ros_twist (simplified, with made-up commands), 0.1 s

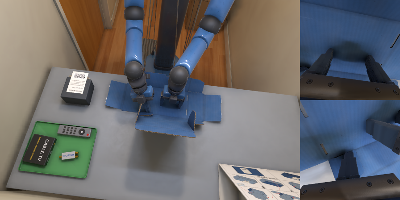R 580 -80 35, 38 35 -86, -7 94 35, 0. L 531 27 16, 14 0 -99, 3 100 0, 80. Base. Camera 923 -73 896, -41 0 -91, -11 99 5

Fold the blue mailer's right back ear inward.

right_twist: {linear: {x: 0.000, y: 0.000, z: 0.000}, angular: {x: 0.00, y: 0.00, z: 0.00}}
right_gripper: {position: 0.000}
left_twist: {linear: {x: 0.000, y: 0.000, z: 0.000}, angular: {x: 0.00, y: 0.00, z: 0.00}}
left_gripper: {position: 0.080}
cmd_vel: {linear: {x: 0.000, y: 0.000}, angular: {z: 0.00}}
